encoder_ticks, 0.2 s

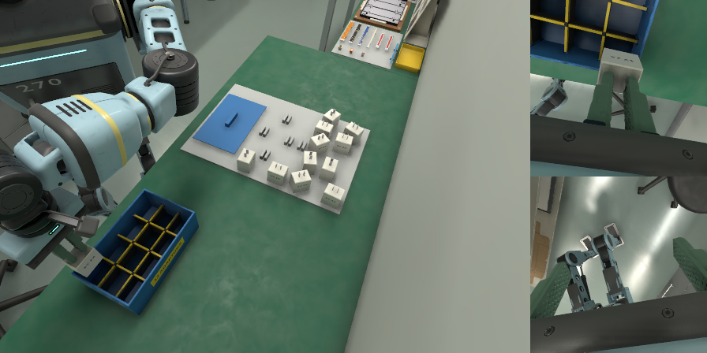R joints 152 75 -76 141 -51 109 -91, 279 -299 258, 0 0 -100, -26 -97 0, 110. L joints 127 0 -83 61 -90 98 101, 581 -34 145, 0 0 -100, 63 -77 0, 13. Torso joints 312. Base. Camera 908 152 682, -51 29 -81, 43 90 5
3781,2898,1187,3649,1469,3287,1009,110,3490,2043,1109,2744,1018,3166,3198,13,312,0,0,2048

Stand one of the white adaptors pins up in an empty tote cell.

3781,2898,1187,3649,1469,3287,1009,110,3466,2056,1099,2764,1004,3140,3202,0,312,0,0,2048
